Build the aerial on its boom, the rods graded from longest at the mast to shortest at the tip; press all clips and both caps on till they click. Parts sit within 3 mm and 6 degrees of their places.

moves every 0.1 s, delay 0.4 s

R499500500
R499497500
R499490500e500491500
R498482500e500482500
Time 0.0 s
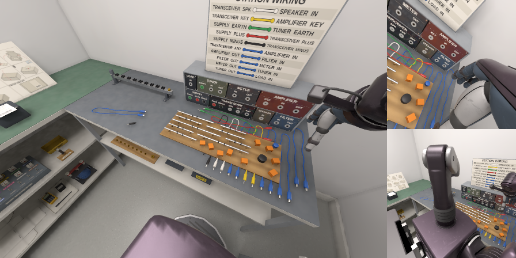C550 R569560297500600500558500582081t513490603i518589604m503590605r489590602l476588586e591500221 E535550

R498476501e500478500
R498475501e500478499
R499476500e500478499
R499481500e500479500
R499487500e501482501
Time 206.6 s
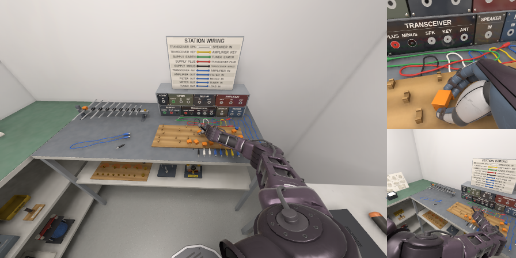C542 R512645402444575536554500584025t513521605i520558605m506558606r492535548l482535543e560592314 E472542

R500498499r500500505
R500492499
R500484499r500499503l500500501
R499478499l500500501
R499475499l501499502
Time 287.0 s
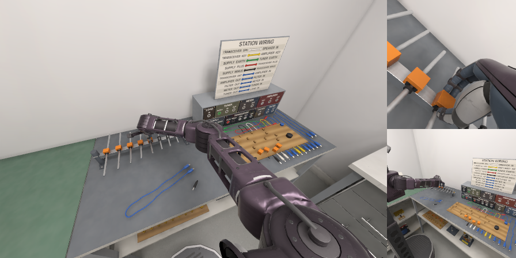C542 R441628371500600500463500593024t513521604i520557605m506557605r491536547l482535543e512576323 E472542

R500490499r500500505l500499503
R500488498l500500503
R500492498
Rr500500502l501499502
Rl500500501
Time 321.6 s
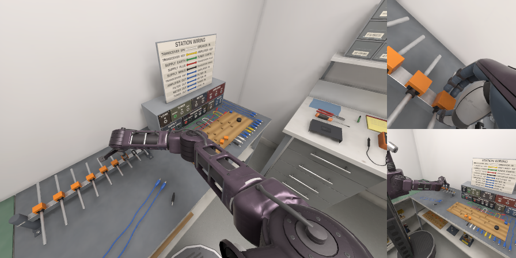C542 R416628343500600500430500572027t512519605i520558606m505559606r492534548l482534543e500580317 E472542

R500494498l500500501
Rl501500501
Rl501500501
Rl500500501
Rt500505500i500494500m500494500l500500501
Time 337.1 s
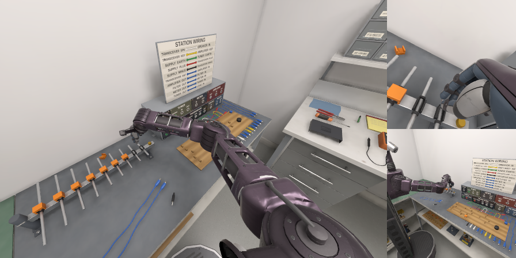C542 R433616357483598487444501583004t513531604i521547606m505548605r492534552l482534547e517577324 E472542

R541499515499523500500l500500501e525489503
R535499511499520501500e524485503
R531500509499518501500e518484503
R526501507499515500500e515488501
R518503504499510500500e511493500
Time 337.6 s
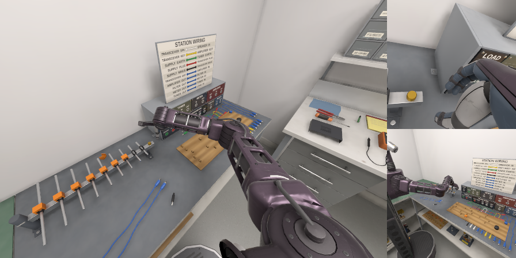C542 R456616368477597494488503599036t513515604i520563605m505564605r492534555l482533550e533577326 E472542

R513504502500507500500e508496500
R506502500500504500500e504498500
R502500499e501499500
hold
hold
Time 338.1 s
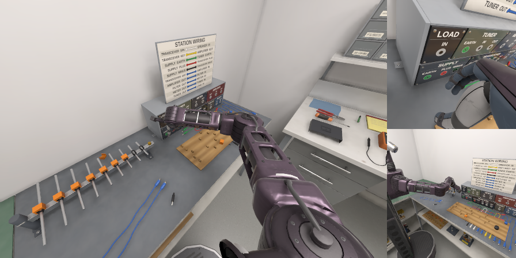C542 R470617373474597499515505599037t513514604i520563605m505564605r492534555l482533550e542571327 E472542

hold
B501500507
B503501519
B505502531
B507503543
B509504554
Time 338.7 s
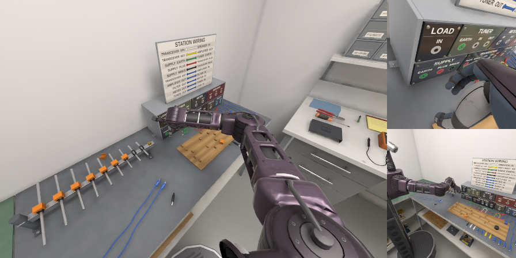C542 R471618373474597500517505598037t513514604i520563605m505564605r492534555l482533550e543570327 E472542

B510504563
B511504569
B511505572
B512505574
B511505573
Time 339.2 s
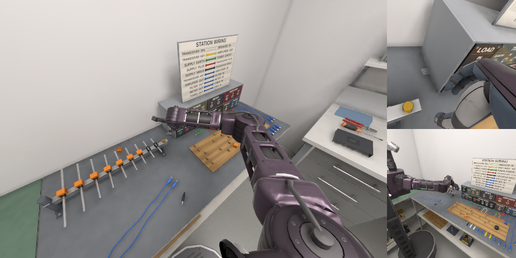C542 R471617373474597500517505598037t513514604i520563605m505564605r492534555l482533550e543570327 E472542

B511505570
B510504564
R500499498 B509503557
B507503546
B506502536
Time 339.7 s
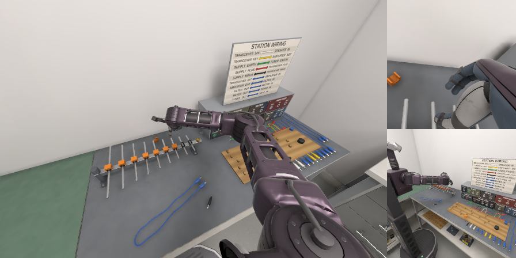C542 R471618373474597499517505598037t513514604i520563605m505564605r492534555l482533550e543570326 E472542

B504501524
B502501511
hold
hold
hold
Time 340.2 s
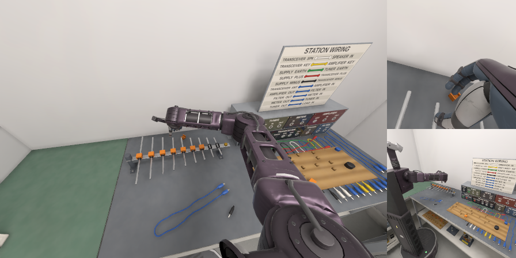C542 R471618373474597500517505598037t513514604i520563605m505564605r492534555l482533550e543570326 E472542

hold
hold
R504499505500504500500e500495501
R511499513500508500500e502491501
R517500521500511501500e501494501
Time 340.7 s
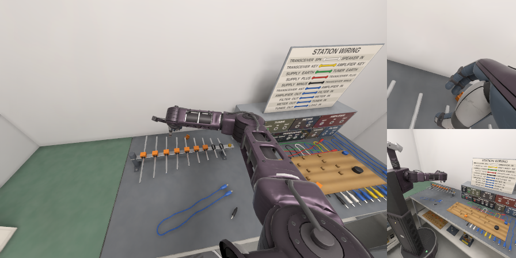C542 R471618373474597500517505598037t513514604i520563605m505564605r492534555l482533550e543570327 E472542

R522502527500514501500e501498500
R528507531500517501500
R530513531500518501500
R525521524500515501500
R517527516500510501500
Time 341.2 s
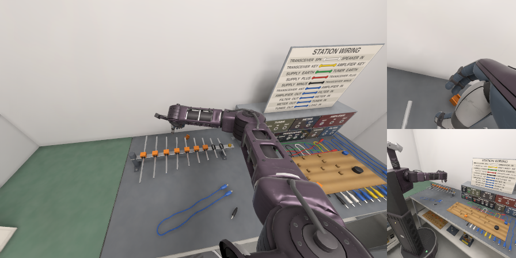C542 R476618378474596502526505596037t513514604i520563605m505564605r492534555l482533550e543568327 E472542

R509529508500506500500
R503526502
R500521499501500500500
R500515498
R500508498
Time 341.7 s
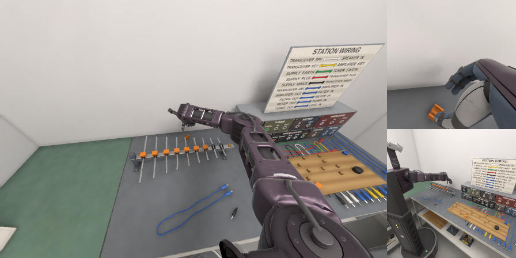C542 R489627393473596508551507586037t513514604i520563605m505564605r492534555l482533550e541572326 E472542

hold
hold
hold
hold
hold
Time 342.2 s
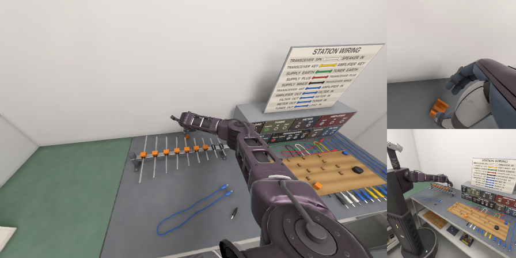C542 R490637394473596509553507585037t513514604i520563605m505564605r492534555l482533550e539578325 E472542

R499498499
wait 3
R500505498
R501511498
R501512498
R500511498
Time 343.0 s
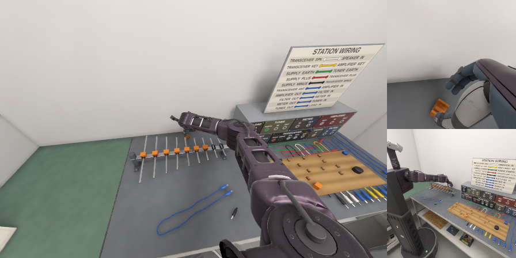C542 R490637394473596509553507585037t513514604i520563605m505564605r492534555l482533550e539577325 E472542

R500511498
R500509499
R499507499
R499507499t500505500i500496500m500495500
R500505499
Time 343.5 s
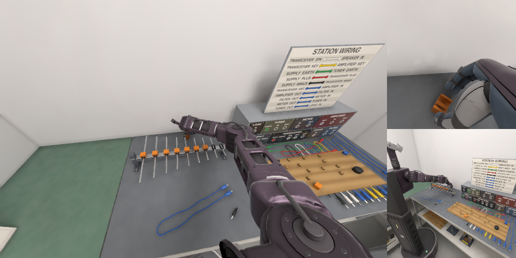C542 R490643393473596509553507585037t513514604i520563605m505564605r492534555l482533550e538580324 E472542

R500503499i500496500m500495500
Rt500504500i500496500m500495500
Ri500496500m500495500
Rt500503500i500496500m500495500
Rt500498500i500496500m500500499
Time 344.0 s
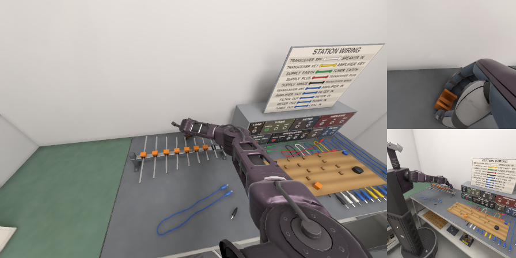C542 R490647394473596509553507585029t513518604i520560605m505559605r492534555l482533550e536582324 E472542

Rt500504499i500499500m500498499
Rt501510498i500498499m500497498r500500498l501500498
R499497499t501511498m500496499
R499489498i499497499m500495499r500500497
R500478498i499496499l500500498
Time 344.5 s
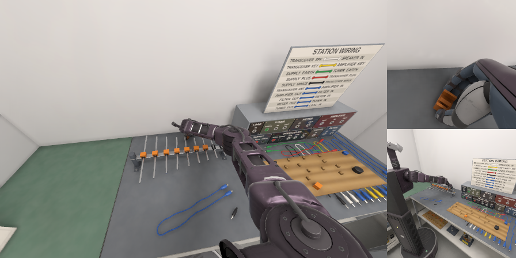C542 R490647394473596509553507585025t513518604i520556605m505556605r492534555l482533550e536583324 E472542

R500465499t500508498r500500498
R500456499r500500498l500500498e512477506
R503448498499498498500
R509446498498495495500r500500498l500501498
R524461496495487489500
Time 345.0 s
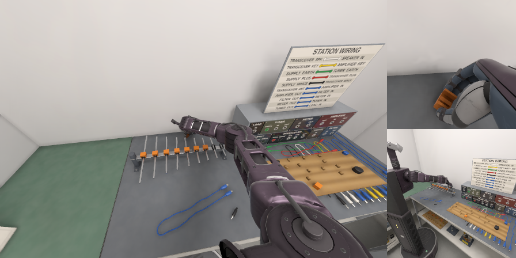C542 R490641393473596509553507585022t513521604i520557605m506556605r492534552l482533547e538581324 E472542

R539481493492479482500r499501498l500501498e527478498
R546493491493475477500e529479496
R546497488495475476500e529484494
R543500485497475476500
R543500483498475475500r500501499l500501499
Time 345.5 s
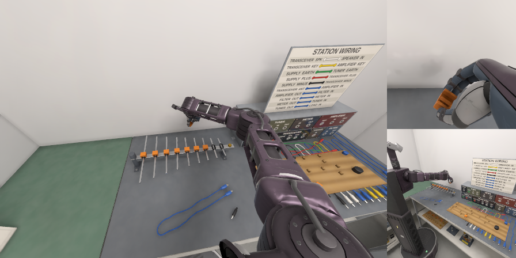C542 R498618392484599501542506591022t513521604i520556605m506555605r492533549l482534545e546568327 E472542

R541500481501475476500
R540500479503475476500
R538501478505476477500
R536501477507476478500
R532501478508479481500
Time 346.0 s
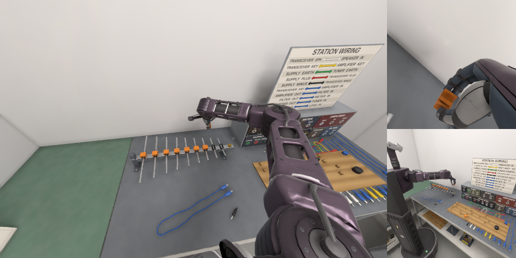C542 R523618385530595498498503600022t513521604i520556605m506555605r491535548l482535543e562561323 E472542

R528501479508481484500
R522501482507484487500
R518501484507487490500
R513501488506490492500
R510501490504493494500
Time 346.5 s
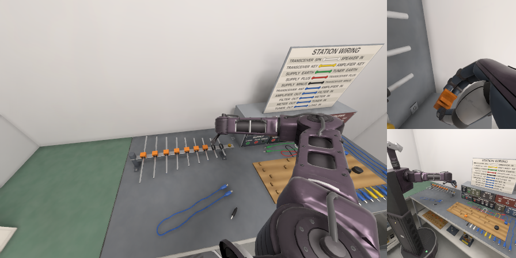C542 R544618375559575528456501590022t513521604i520556605m506555605r491535547l482535543e581560311 E472542

R505500495502496497500t501508499m499494498r500501499
hold
hold
hold
R499499499
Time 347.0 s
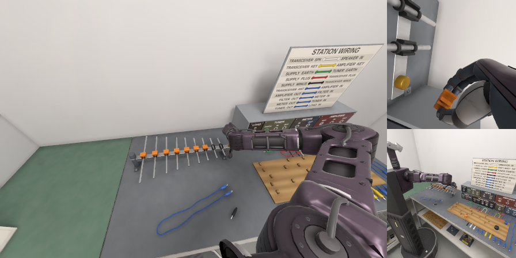C542 R552618369563562548439500579022t513521604i520556605m506555605r492535547l482535543e592560301 E472542

hold
B497501500
B487504501
B472509501
B459514502
Rt499508498i500497500 B450517502
